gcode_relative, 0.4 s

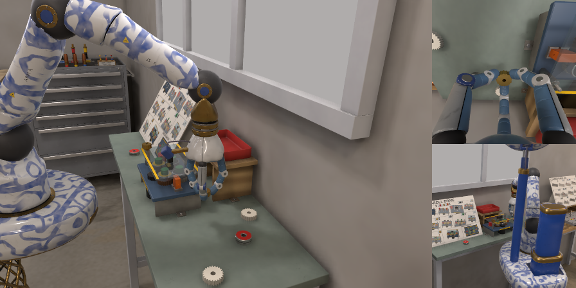R 536 -34 96, 1 0 -100, 9 100 0, 21, tips 0 -18 146, 16 10 146, -16 10 146. Base. Camera 567 -746 502, -1 93 -37, 100 2 2

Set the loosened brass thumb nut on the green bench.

G91 G1 X1.8 Y-2.6 Z-62.3 A-0.2 B-0.1 C-2.3 S6.4
